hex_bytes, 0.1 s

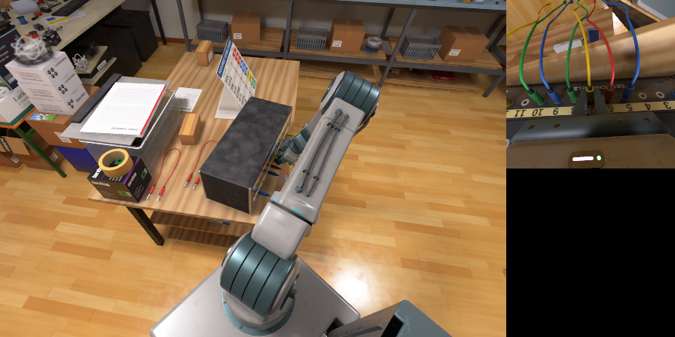R 111 805 675, -44 88 18, -37 1 -93, 12. Base. Head -44 52. Camera 1615, 0 79 62, 100 0 0

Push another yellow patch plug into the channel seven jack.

800800800800800800FFF801800803800800
